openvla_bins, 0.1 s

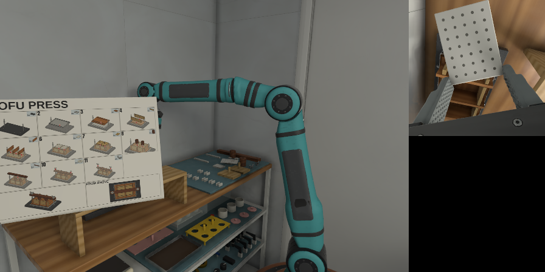R -256 36 1158, -11 99 12, 97 13 -20, 68. Base. Camera 489, 1 -98 -22

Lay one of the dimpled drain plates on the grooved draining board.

119 130 119 125 114 125 134 128 128 128
